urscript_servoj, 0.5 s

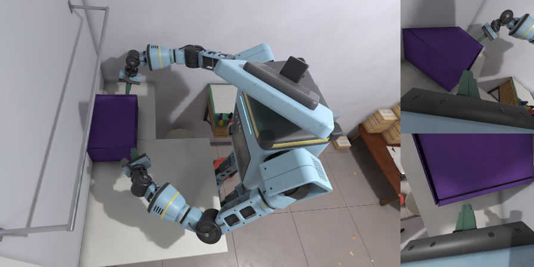R joints 68 48 -59 51 -98 69 -94, 578 -469 115, 23 20 -95, 97 -1 24, 0. L joints 48 14 -48 73 -85 45 -44, 527 -60 162, 20 -93 -32, -90 -30 32, 0. Torso joints 512. Base. Camera 419 498 1139, -18 -54 -82, -98 12 13
servoj([1.1856, 0.8307, -1.0345, 0.8981, -1.7061, 1.2101, -1.6484]) # right
rq_move(255) # right
servoj([0.8419, 0.2409, -0.8330, 1.2803, -1.4813, 0.7823, -0.7744]) # left
rq_move(255) # left
set_torso([0.512])
set_base([0.000, 0.000, 0.0000])

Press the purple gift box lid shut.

servoj([0.9368, 0.2548, -0.9740, 1.2969, -1.7761, 0.7165, -0.4774]) # left
rq_move(244) # left
set_base([0.000, 0.000, 0.0001])
